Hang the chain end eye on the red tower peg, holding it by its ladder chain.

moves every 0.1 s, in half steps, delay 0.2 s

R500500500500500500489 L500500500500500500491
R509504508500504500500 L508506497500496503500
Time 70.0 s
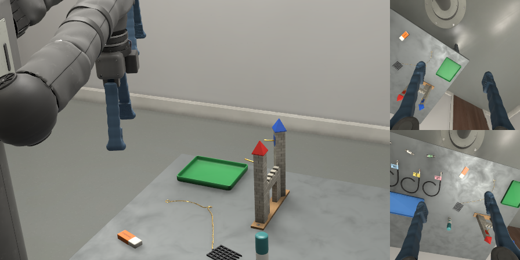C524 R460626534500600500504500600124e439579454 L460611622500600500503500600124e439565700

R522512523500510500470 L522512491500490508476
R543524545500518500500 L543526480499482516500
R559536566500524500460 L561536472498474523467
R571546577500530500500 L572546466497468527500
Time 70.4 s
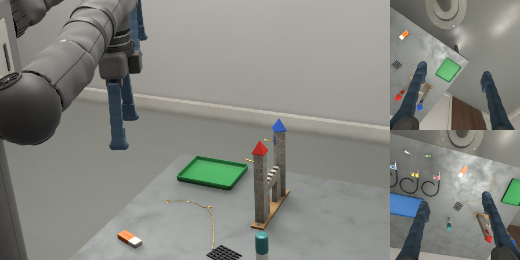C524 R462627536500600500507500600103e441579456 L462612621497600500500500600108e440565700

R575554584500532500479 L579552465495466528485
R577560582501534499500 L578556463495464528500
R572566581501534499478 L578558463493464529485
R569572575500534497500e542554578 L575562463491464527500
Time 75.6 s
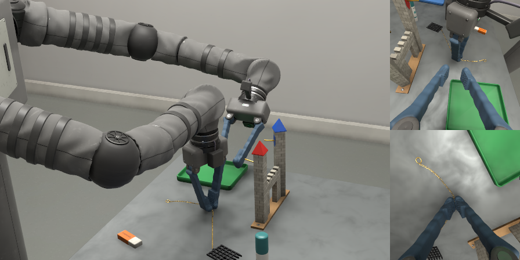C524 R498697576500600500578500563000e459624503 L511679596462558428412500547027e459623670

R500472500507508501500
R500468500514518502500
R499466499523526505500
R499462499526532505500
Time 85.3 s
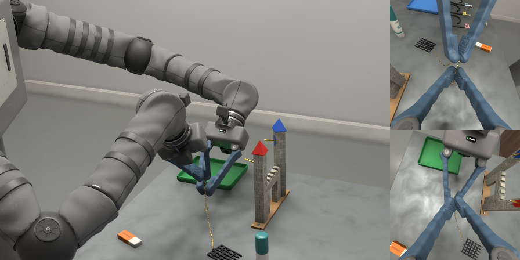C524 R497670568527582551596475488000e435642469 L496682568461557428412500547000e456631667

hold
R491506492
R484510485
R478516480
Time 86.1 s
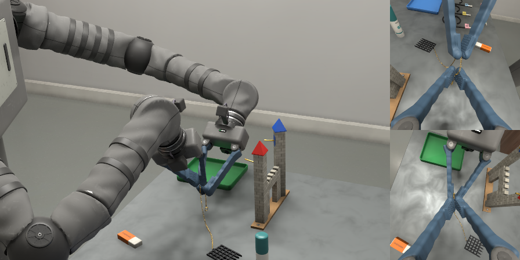C524 R494673565527582550596475488000e431643466 L496682568461557428412500547000e456631667

hold
hold
R497498497500500500512
R489492482
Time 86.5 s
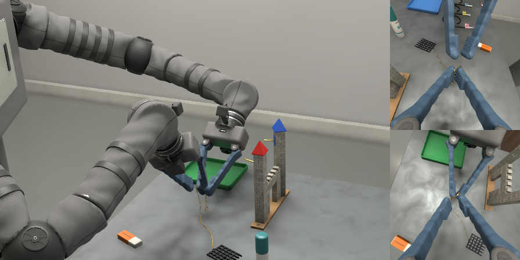C524 R493674565527582551596475488016e430644465 L496682568461557428412500547000e456631667

R479484464500500500512 L501498499
R468476446 L504486498507500496500
R460472441 L507470498515500492500
R459470451 L511448497526500486500
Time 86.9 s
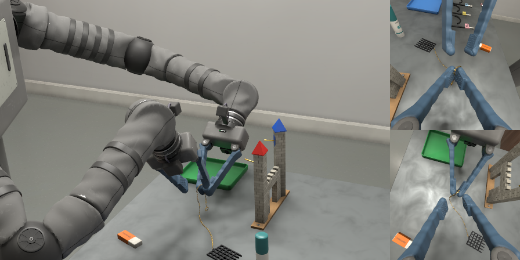C524 R491673562527582550596475488040e429643463 L496682568461557428412500547000e456631667

R462474467 L515432495535500480500e528428496
R475482485 L522420494540500477500
L525418493543500477500
L529418492543500477500
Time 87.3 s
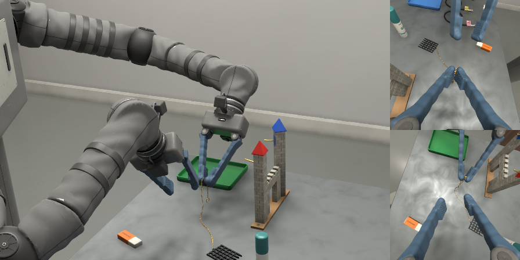C524 R485668553528582551596475488040e422639454 L497675568466569436412500547000e459623667

L532418489543500477500
L538420486543500477500
L542426484542500479500
L546442483538500480500
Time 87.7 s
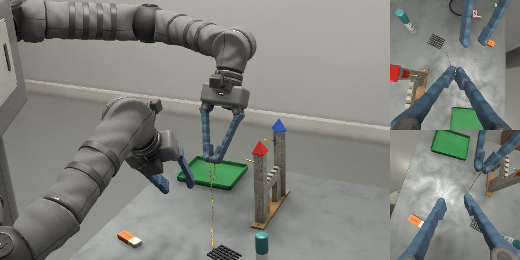C524 R483667553527582551596475488040e422638453 L502661566477586455412500547000e466606661

L545458481532500483500
L540474483526500486500
L532486486518500489500
L520494494511500494500
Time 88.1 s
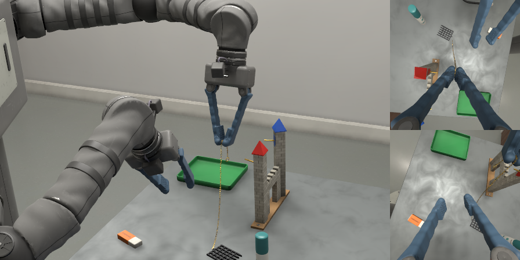C524 R483667553527582550596475488040e422638453 L509650564487596476412500547000e469590647

hold
L503498500501500499500
hold
hold
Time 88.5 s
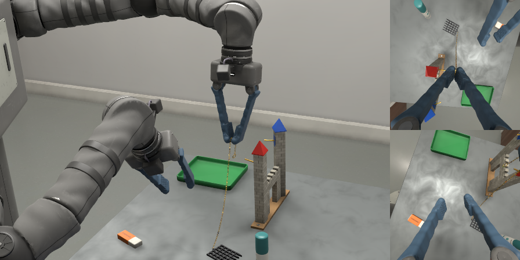C524 R483667553527582550596475488040e422638453 L513648562491598485412499547000e469585639

hold
hold
hold
hold
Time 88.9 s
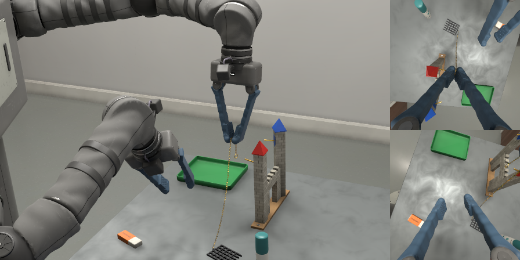C524 R483667553527582551596475488040e422638453 L514648562492598485412500547000e469585639

hold
hold
hold
hold
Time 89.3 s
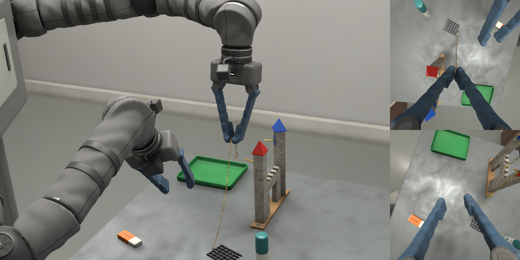C524 R483667553527582551596475488040e422638453 L514648562492598485412500547000e469585639

hold
hold
hold
hold
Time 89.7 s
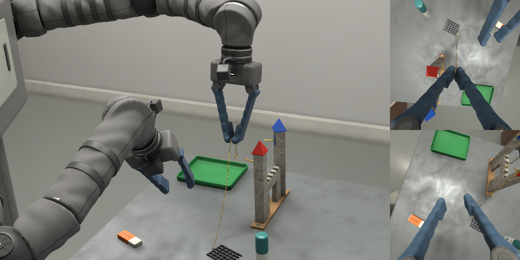C524 R483667553527582551596475488040e422638453 L514648562492598485412500547000e469585639

hold
hold
hold
hold
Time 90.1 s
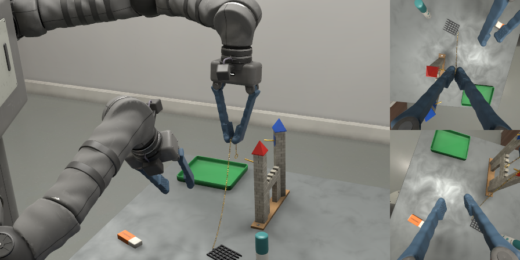C524 R483667553527582551596475488040e422638453 L514648562492598485412500547000e469585639

hold
hold
hold
hold
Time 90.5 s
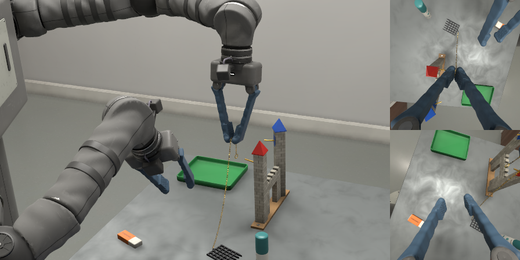C524 R483667553527582551596475488040e422638453 L514648562492598485412500547000e469585639

hold
L508502494
L515502490
L519504488
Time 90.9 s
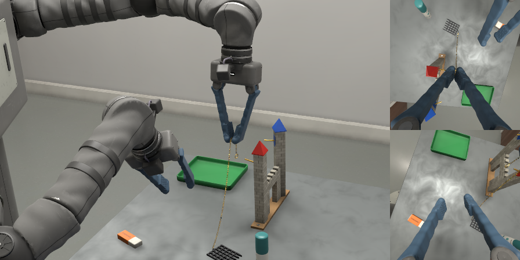C524 R483667553527582551596475488040e422638453 L514648562492598485412500547000e469585639

L517504491
L514504494
L511502494
L510502493
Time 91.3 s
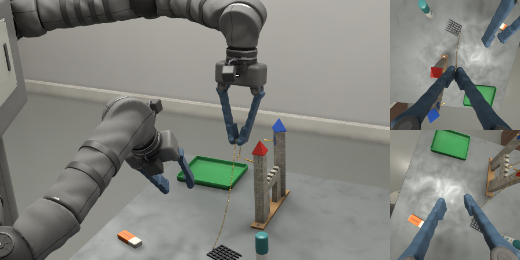C524 R483667553527582550596475488040e422638453 L516648560492598485412500547000e469585635

L511502494
L511502494
L511502494
L510502495
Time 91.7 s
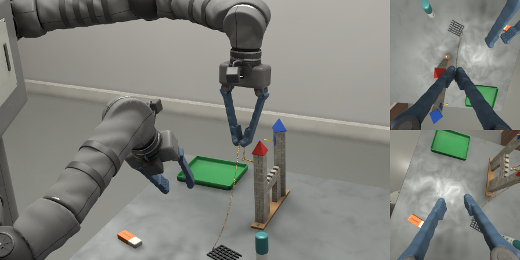C524 R483667553527582551596475488040e422638453 L518649559492598485412500547000e469585633

L508502497
hold
hold
hold
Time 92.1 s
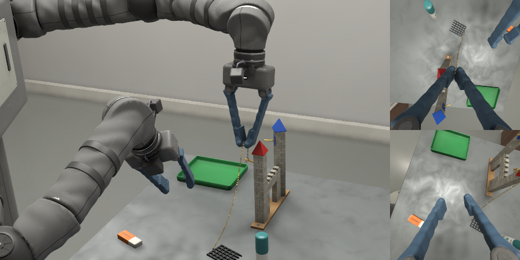C524 R483667553527582551596475488040e422638453 L520649558492598485412500547000e469586630

hold
hold
hold
hold
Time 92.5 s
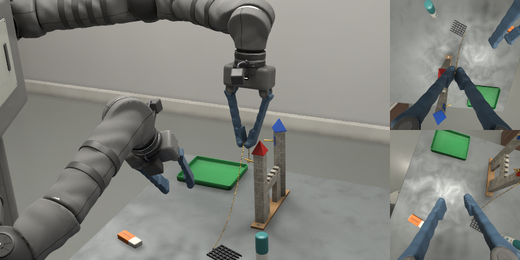C524 R483667553527582551596475488040e422638453 L520649558492598485412500547000e469586630

hold
hold
hold
hold
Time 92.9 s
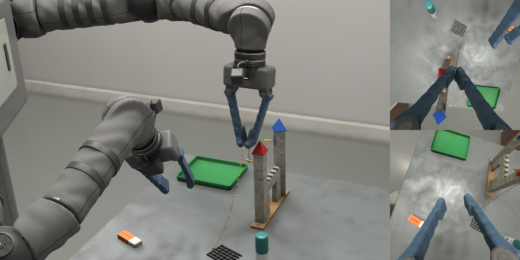C524 R483667553527582551596475488040e422638453 L520649558492598485412500547000e469586630

hold
hold
hold
L494504486
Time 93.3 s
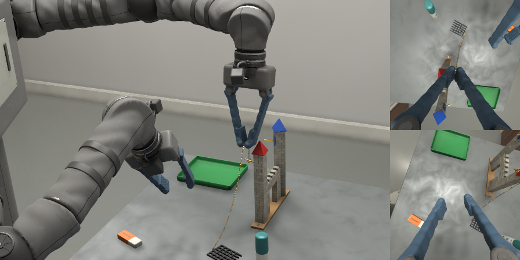C524 R483667553527582551596475488040e422638453 L520649558492598485412500547000e469586630

L488508475
L486516462
L487524461
L492530465
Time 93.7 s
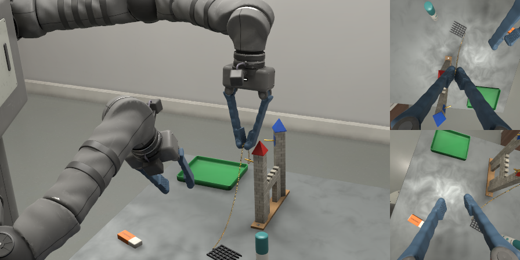C524 R483667553527582551596475488040e422638453 L519650556492598485412500547000e469586629

L492532471500500500513
L495522482
hold
hold
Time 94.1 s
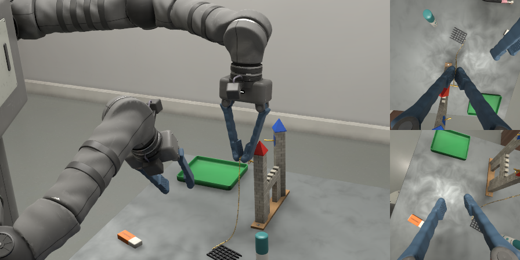C524 R483667553527582551596475488040e422638453 L517654550492598485412500547000e469589624

hold
hold
L499498501
L490488502
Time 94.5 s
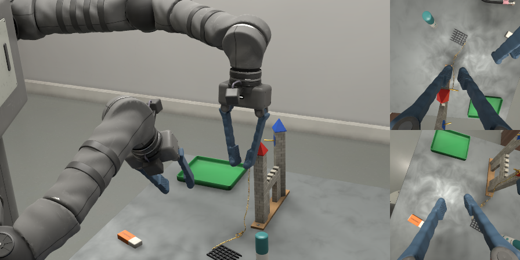C524 R483667553527582551596475488040e422638453 L517656549492599485412500547014e468589623

L477472504
L462452511
L448438520
L442434530
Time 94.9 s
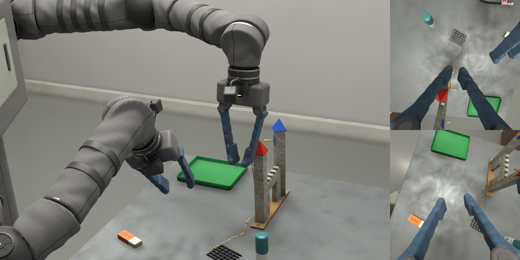C524 R483667553527582551596475488040e422638453 L516654549492598485412500547014e469588625

L439434536500500500532
L445442536e497474562
L456454533
L472472521500500503500
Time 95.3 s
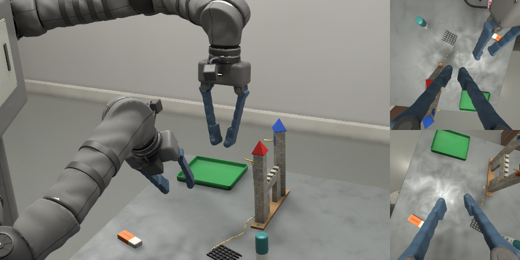C524 R483667553527582551596475488040e422638453 L506643554493599485412501547014e469582636

hold
hold
hold
hold
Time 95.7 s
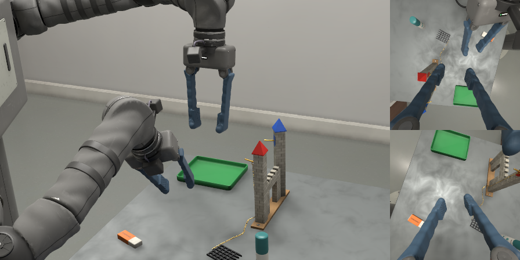C524 R483667553527582551596475488040e422638453 L500637558493599485412501547046e469579643

hold
hold
hold
hold
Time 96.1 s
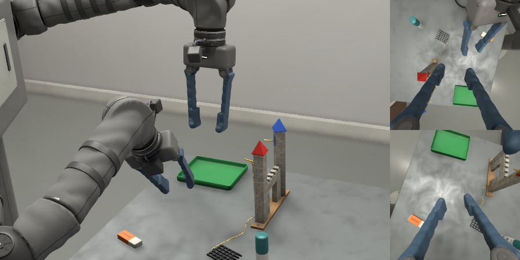C524 R483667553527582551596475488040e422638453 L500637558492598485412500547046e469579643

hold
hold
hold
hold
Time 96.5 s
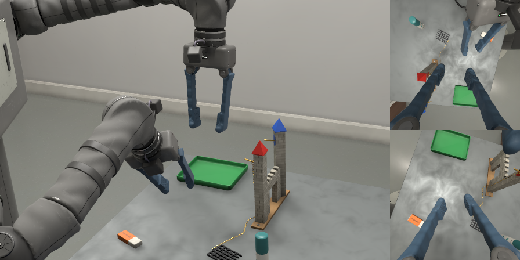C524 R483667553527582551596475488040e422638453 L500637558492598485412500547046e469579643

done
